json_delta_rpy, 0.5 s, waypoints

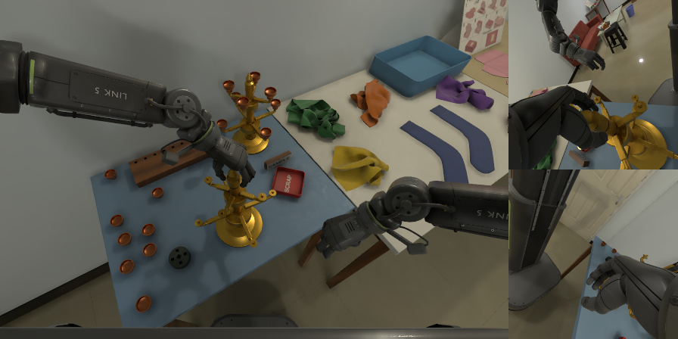R 293 -181 182, 0 0 -100, -26 97 0, 20, tips 13 23 105, 20 56 105, 5 56 106, -8 34 55, -18 33 50. L 429 49 268, 0 1 -100, 23 97 1, 36, tips 13 -15 104, 20 -63 105, 5 -64 105, -8 -33 55, -18 -32 50. Base. Head 0 54. Camera 127 0 731, 58 0 -81, 0 -100 0

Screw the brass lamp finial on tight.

{"right": {"position": {"x": 0.0, "y": -0.7, "z": 0.1}, "grip": 0.26, "thumb": {"thumb_x": 0.2, "thumb_y": 0.1, "thumb_z": 0.0}, "index": {"index_x": 0.0, "index_y": 0.1, "index_z": 0.0}, "middle": {"middle_x": 0.0, "middle_y": 0.1, "middle_z": 0.0}, "ring": {"ring_x": 0.0, "ring_y": -0.1, "ring_z": -0.2}, "little": {"little_x": 0.2, "little_y": 0.0, "little_z": 0.1}}, "left": {"position": {"x": 0.1, "y": -0.1, "z": 1.5}, "rotation": {"roll": -0.4, "pitch": 0.1, "yaw": 14.7}, "thumb": {"thumb_x": -0.2, "thumb_y": 0.8, "thumb_z": 0.2}, "index": {"index_x": 0.0, "index_y": 0.6, "index_z": 0.0}, "middle": {"middle_x": 0.0, "middle_y": 0.5, "middle_z": 0.0}, "ring": {"ring_x": -0.1, "ring_y": 0.2, "ring_z": -0.8}, "little": {"little_x": 0.1, "little_y": 0.0, "little_z": 0.1}}, "base": {"forward": 0.2, "left": 0.0, "turn_left": 0.0}, "head": {"pan": 0.1, "tilt": 0.0}}
